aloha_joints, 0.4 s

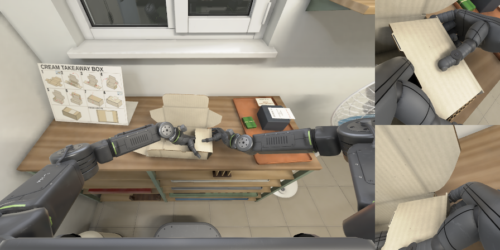R joints 76 44 -125 97 135 19 31, 516 -91 823, 4 87 -48, 95 -19 -25, 56, tips 32 -8 102, 14 84 105, 5 38 58, -8 34 54, -18 33 49. L joints 50 25 -80 79 99 -43 38, 441 -62 812, -63 -62 -46, -76 41 50, 44, tips 20 2 104, 19 -73 107, 5 -37 63, -8 -34 56, -18 -33 50. Torso joints 741. Base. Head 0 52. Camera 129 -1 1404, 62 0 -78, 0 -100 0
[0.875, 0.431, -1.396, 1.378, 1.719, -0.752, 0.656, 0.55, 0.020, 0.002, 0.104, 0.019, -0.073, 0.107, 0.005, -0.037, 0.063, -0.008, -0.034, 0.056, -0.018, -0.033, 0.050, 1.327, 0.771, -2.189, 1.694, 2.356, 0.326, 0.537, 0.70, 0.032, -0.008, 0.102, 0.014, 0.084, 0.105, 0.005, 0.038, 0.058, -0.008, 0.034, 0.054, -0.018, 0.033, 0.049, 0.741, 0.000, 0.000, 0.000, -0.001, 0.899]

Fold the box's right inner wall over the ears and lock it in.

[0.908, 0.517, -1.501, 1.576, 1.358, -0.579, 1.162, 0.33, 0.012, -0.008, 0.105, 0.020, -0.078, 0.106, 0.005, -0.037, 0.063, -0.008, -0.034, 0.055, -0.018, -0.033, 0.050, 1.449, 0.724, -2.287, 1.720, 2.545, 0.272, 0.511, 0.51, 0.013, -0.001, 0.105, 0.013, 0.080, 0.106, 0.005, 0.037, 0.061, -0.008, 0.034, 0.055, -0.018, 0.033, 0.048, 0.741, 0.000, 0.000, 0.000, -0.002, 0.899]
